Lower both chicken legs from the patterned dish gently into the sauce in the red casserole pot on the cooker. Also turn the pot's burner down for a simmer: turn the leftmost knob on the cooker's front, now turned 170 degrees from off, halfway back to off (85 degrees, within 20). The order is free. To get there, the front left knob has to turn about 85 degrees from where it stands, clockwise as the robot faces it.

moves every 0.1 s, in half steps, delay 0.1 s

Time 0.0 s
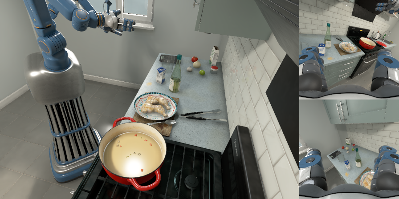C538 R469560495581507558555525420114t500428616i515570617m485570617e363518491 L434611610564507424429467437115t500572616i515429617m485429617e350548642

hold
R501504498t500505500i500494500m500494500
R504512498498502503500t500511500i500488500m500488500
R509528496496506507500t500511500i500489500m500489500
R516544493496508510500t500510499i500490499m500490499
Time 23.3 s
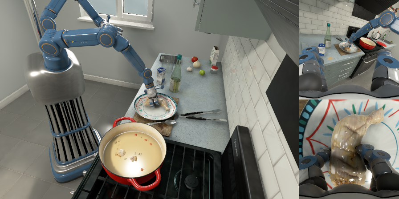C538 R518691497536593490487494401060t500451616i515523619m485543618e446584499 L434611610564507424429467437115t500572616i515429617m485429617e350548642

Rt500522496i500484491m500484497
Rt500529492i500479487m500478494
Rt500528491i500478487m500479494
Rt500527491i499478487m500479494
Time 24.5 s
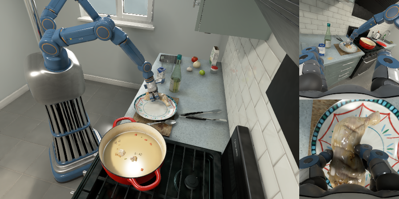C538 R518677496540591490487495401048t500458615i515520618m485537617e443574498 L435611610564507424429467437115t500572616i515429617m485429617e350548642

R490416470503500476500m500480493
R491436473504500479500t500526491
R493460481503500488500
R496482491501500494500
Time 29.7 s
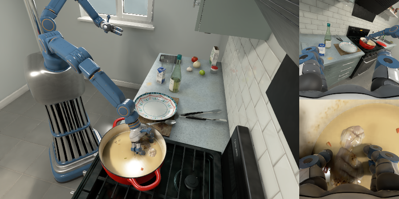C538 R501682393544583466439500421064t500455616i515541618m485543618e421597447 L434611610564507424429467437115t500572616i515429617m485429617e350548642

Ri500501500m499500500
hold
hold
R498492499t500505500i500496500m500496500
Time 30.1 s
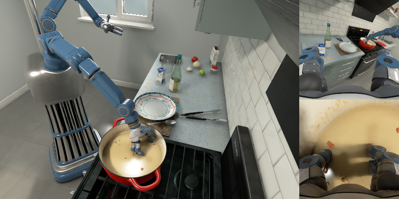C538 R501683393544583466439500421067t500454616i515544617m484544618e421597447 L434611610564507424429467437115t500572616i515429617m485429617e350548642

R498484499t500510500i500490500m500490500
R500470500t500512500i500488500m500488500
R500456500t500503500i500498500m500498500
R500440500t500511497i500491498m500491498
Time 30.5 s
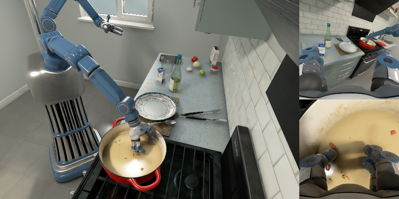C538 R501676393544583466439500421049t500464616i515535617m484535618e420591446 L434611610564507424429467437115t500572616i515429617m485429617e350548642

R497428501t500504500i500496500m500495500
R492422505t500506499i500495499m500494499e489432507
R484424507499500497500t500513495i500489497m500488496
R473436514499498494500t500500501i500500501m500499500
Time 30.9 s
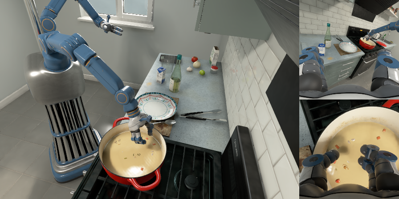C538 R500662394545582465439500421039t500469615i515531617m484530617e418581447 L434611610564507424429467437115t500572616i515429617m485429617e350548642

R457452520498496492500i500501501
R441470527497496486500
R430484534496496483500
R417498543494494482500t500498500e491432544
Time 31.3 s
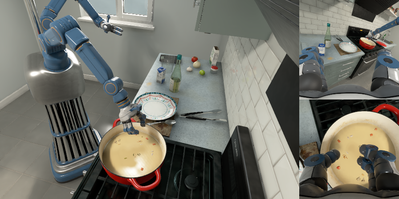C538 R489653399552577465441503419037t500469616i515530617m484529617e412563450 L434611610564507424429467437115t500572616i515429617m485429617e350548642

R408506546495494481500e494448541
R404508544494494480500e488464523
R404508544494494480500
R405508542494494480500
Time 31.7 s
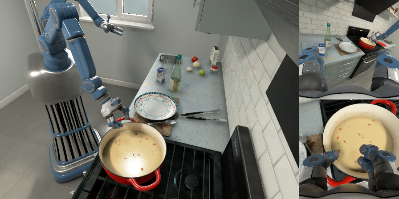C538 R467654410566565464446509416039t500468616i515530617m484530617e409550458 L434611610564507424429467437115t500572616i515429617m485429617e350548642

R406512545494494480500
R408512546494494480500
R408512546494492480500
R413518542494492480500e486540454
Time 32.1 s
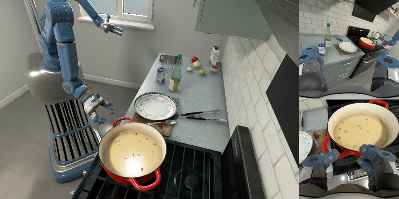C538 R446656420577552464451512414039t500468616i515530617m484530617e405551454 L434611610564507424429467437115t500572616i515429617m485429617e350548642

R419528539495492478500
R432540533495492478500
R445554527494492480500
R462572519494494480500
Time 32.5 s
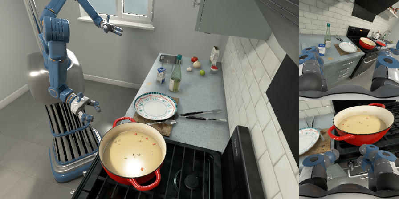C538 R432662427585540465457515411039t500468616i515530617m484530617e404562445 L434611610564507424429467437115t500572616i515429617m485429617e350548642

R473586514495494478500
R483596508495492478500e472644454
R488602504494492480500e439640458 Le497500501
R491604504492494479500e418636465
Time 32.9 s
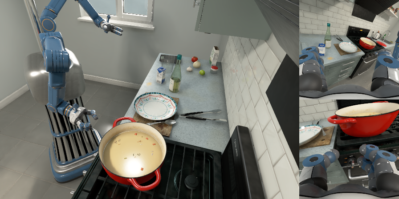C538 R426681429592524469464517408039t500468616i515530617m484530617e402592433 L434611610564507424429467437115t500572616i515429617m485429617e350548642

R492602502494496480500e422634485
R493596500495496481500
R494586501496494483500
R496572502496494488500
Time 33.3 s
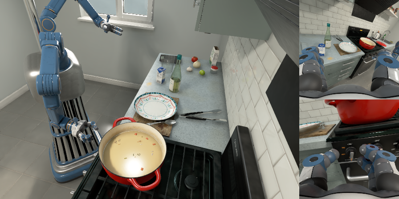C538 R425705429596506472471518406039t500468616i515530617m484530617e385627431 L434611610564507424429467437115t500572616i515429617m485429617e350548643

R496556502496498491500
R496538502497500493500
R497522501499500497500
R498510499
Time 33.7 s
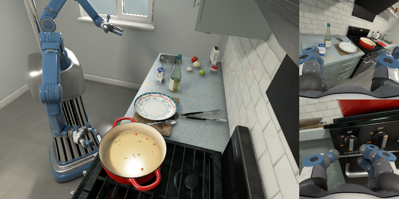C538 R424714430596500473474517405039t500468616i515530617m484530617e383637435 L434611610564507424429467437115t500572616i515429617m485429617e350548643

R500504500500500500500
hold
hold
R507498497t500502500i500498500m500498500
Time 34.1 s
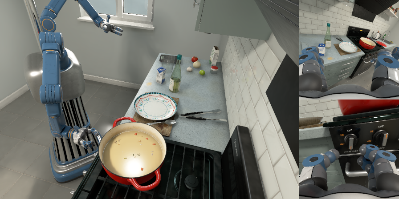C538 R424715430596500473474517405039t500468616i515530617m484530617e382639435 L434611610564507424429467437115t500572616i515429617m485429617e350548643

R516498493t500505500i500496500m500496500
R528498489
R537498485t500505500i500496500m500496500
R542498486t500501500i500500501m501500500
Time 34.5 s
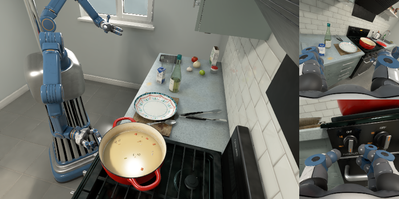C538 R428715428596500473474517405032t500472616i515527617m484527617e384638436 L434611610564507424429467437115t500572616i515429617m485429617e350548643

R539498487t500505498i500496499m500496499
R532498490t500502500i500498500m500498500
R526498493t500503499i500497499m500497499
R515500495t500508497i500493498m500493498
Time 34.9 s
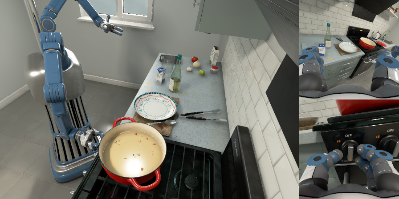C538 R437714425596500474474517405027t500475615i515525617m485524617e387637436 L434611610564507424429467437115t500572616i515429617m485429617e350548643

R508500498t500501500i500499500m500499500
Rt500504499i500496499m500497499
R501498498t500496502i500502501m500502501
hold
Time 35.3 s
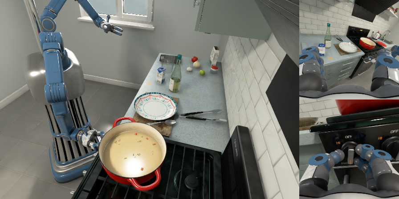C538 R438714425596500473474517405019t500479614i515521616m485521616e388637436 L434611610564507424429467437115t500572616i515429617m485429617e350548643

hold
Rt500501501i500499501m500499501
Rt500504501i500496501m500497501
Ri500495500m500496500
